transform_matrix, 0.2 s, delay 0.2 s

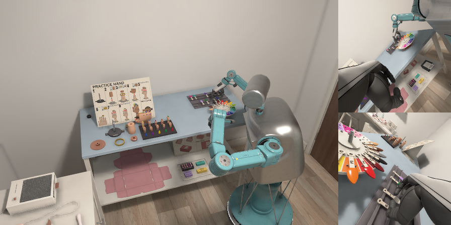R 312 -577 31, 0 0 -100, 97 24 0, 8, tips 17 31 106, 18 64 108, 6 43 74. L 401 -2 165, 1 0 -100, -20 98 -1, 8, tips 18 -31 106, 18 -63 108, 7 -44 74. Base. Camera 578 1288 1221, 5 -81 -58, -100 -5 -2
right matrix: -0.243 0.970 0.001 0.312 0.970 0.243 -0.002 -0.577 -0.002 0.000 -1.000 0.031; gripper: 0.008; thumb: 0.017 0.031 0.106; index: 0.018 0.064 0.108; middle: 0.006 0.043 0.074
left matrix: -0.980 -0.197 0.008 0.401 -0.197 0.980 -0.005 -0.002 -0.007 -0.006 -1.000 0.165; gripper: 0.008; thumb: 0.018 -0.031 0.106; index: 0.018 -0.063 0.108; middle: 0.007 -0.044 0.074
base: 0.000 0.000 0.000

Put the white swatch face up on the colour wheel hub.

right matrix: -0.252 0.968 0.001 0.327 0.968 0.252 -0.002 -0.567 -0.002 0.000 -1.000 0.020; index: 0.018 0.063 0.108
left thumb: 0.018 -0.030 0.107
